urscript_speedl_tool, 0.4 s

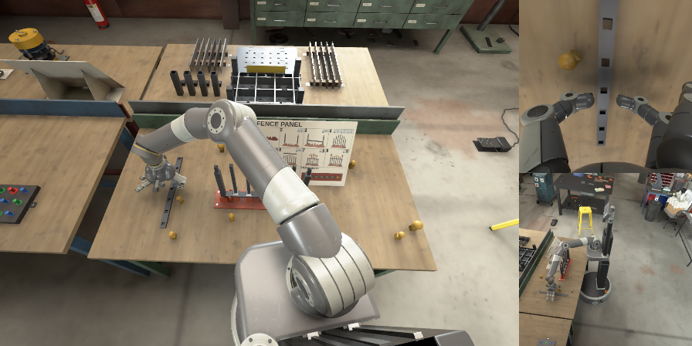R -401 917 503, -6 100 0, -100 -6 2, 35, tips 0 -30 158, 30 125 157, 0 28 161, -30 123 159. Base. Head -10 58. Camera 957, 0 85 53, 100 0 0

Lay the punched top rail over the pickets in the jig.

speedl(in_tool([-0.001, -0.005, 0.066, -0.01, 0.00, 0.01]), a=5)
rq_move(196)
set_thumb([0.000, 0.000, 0.000])
set_index([0.000, 0.000, 0.000])
set_middle([0.000, 0.000, 0.000])
set_ring([0.000, 0.000, 0.000])
set_base([0.000, 0.000, 0.000])
set_head([0.00, 0.00])
